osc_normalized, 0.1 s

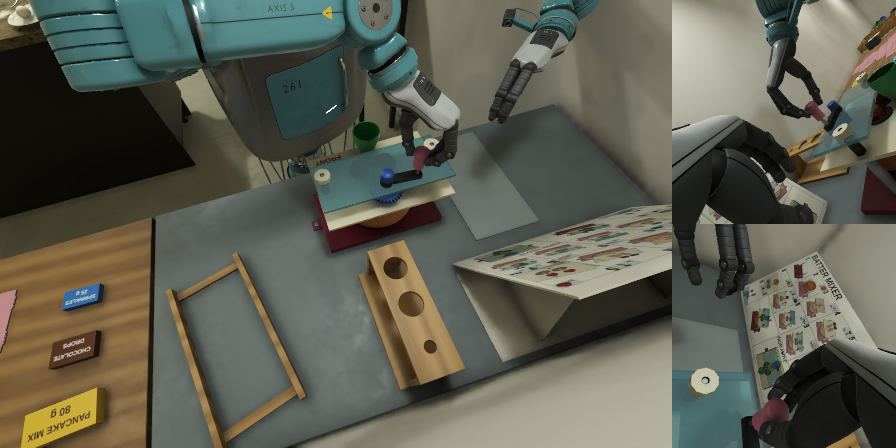R 500 31 219, 0 -3 -100, 86 51 -1, 18, tips 15 30 125, 25 63 126, 6 62 125. L 496 222 201, 22 -45 -87, -37 79 -50, 36, tips 16 -21 125, 23 -72 125, 7 -72 125. Base. Camera 741 -244 603, -46 20 -87, 52 85 -8

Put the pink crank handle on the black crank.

[-0.004, 0.003, -0.031, 0.000, 0.000, 0.000, 0.93, 0.000, 0.000, 0.000, -0.007, -0.005, -0.006, 0.000, 0.000, 0.000, 0.000, 0.000, 0.000, 0.000, 0.000, 0.000, 0.25, 0.000, 0.000, 0.000, 0.000, 0.000, 0.000, 0.000, 0.000, 0.000, 0.000, 0.000, 0.000]
